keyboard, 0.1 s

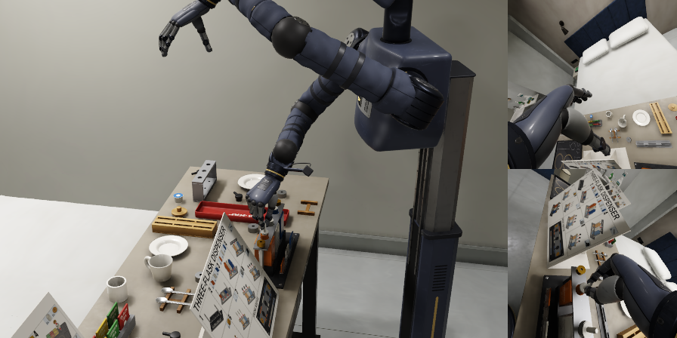R 10 1014 1670, -3 100 -5, -68 -6 -73, 0, tips 16 38 125, 17 56 126, 7 45 62, -10 42 56, -22 42 51. L -190 507 1743, 0 100 0, 99 0 13, 96, tips 15 12 123, 21 -106 124, 4 -106 125, -13 -107 122, -28 -104 102. Base. Camera 1183, -1 45 89, 100 2 0

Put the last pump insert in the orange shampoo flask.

-
